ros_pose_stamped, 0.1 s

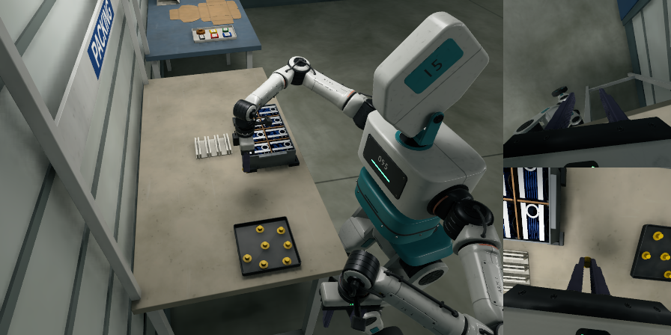R 484 -315 125, 1 0 -100, 13 99 0, 14. L 412 318 145, 0 0 -100, 97 -25 0, 60. Base. Camera 714 596 1038, -19 -69 -70, -96 28 -1
right_pose: {position: {x: 0.4845, y: -0.3148, z: 0.1251}, orientation: {x: 0.067, y: 0.998, z: 0.001, w: 0.003}}
right_gripper: {position: 0.0144}
left_pose: {position: {x: 0.4117, y: 0.3179, z: 0.1451}, orientation: {x: 0.792, y: 0.611, z: 0.000, w: 0.000}}
left_gripper: {position: 0.0597}
base: {forward: 0.0000, left: 0.0000, turn_left: 0.000}

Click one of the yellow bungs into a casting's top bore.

right_pose: {position: {x: 0.4666, y: -0.3732, z: 0.1251}, orientation: {x: 0.062, y: 0.998, z: 0.002, w: -0.001}}
right_gripper: {position: 0.0000}
left_pose: {position: {x: 0.4119, y: 0.3177, z: 0.1451}, orientation: {x: 0.792, y: 0.611, z: 0.001, w: 0.000}}
base: {forward: -0.0001, left: 0.0000, turn_left: 0.000}
